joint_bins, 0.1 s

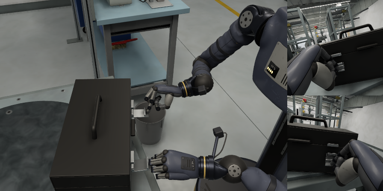R joints 16 31 -46 130 -33 -77 93, 523 -127 94, 70 23 -68, 68 -51 53, 0, tips 21 44 80, 18 48 125, 6 43 74, -10 40 66, -22 38 60. L joints 26 41 -42 114 0 -29 70, 590 94 107, 55 -53 -64, -75 3 -66, 0, tips 22 -44 80, 18 -45 123, 6 -44 74, -10 -40 66, -22 -38 60. Torso joints 689. Camera 758 515 754, -24 -72 -65, -95 32 0

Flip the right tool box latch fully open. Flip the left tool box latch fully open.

128 128 128 128 128 128 128 0 128 128 128 128 128 128 128 128 128 128 128 128 128 128 128 126 127 129 127 127 129 128 0 128 128 128 128 127 129 128 128 128 128 128 128 128 128 128 128
